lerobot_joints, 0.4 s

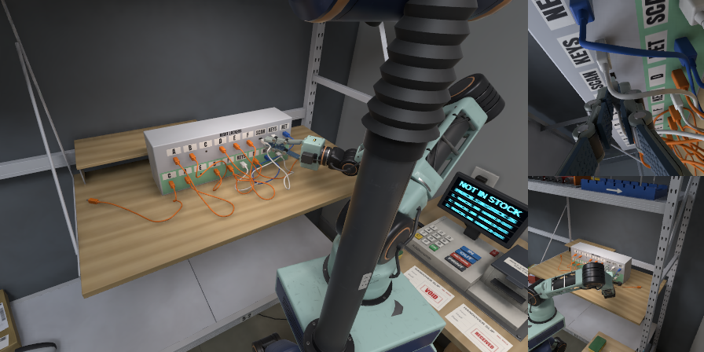R joints 73 55 50 126 86 51 -79, 548 18 125, 68 73 0, 0 0 -100, 10. Torso joints 325. Camera -280 349 583, 78 -29 -56, -33 -94 4
{"j1.pos": 73.0, "j2.pos": 55.3, "j3.pos": 49.8, "j4.pos": 125.7, "j5.pos": 85.7, "j6.pos": 51.3, "j7.pos": -78.6, "grip.pos": 7, "t1.pos": 324.7}

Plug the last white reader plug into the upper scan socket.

{"j1.pos": 71.3, "j2.pos": 56.0, "j3.pos": 50.0, "j4.pos": 123.9, "j5.pos": 86.3, "j6.pos": 50.6, "j7.pos": -78.0, "grip.pos": 0, "t1.pos": 324.7}
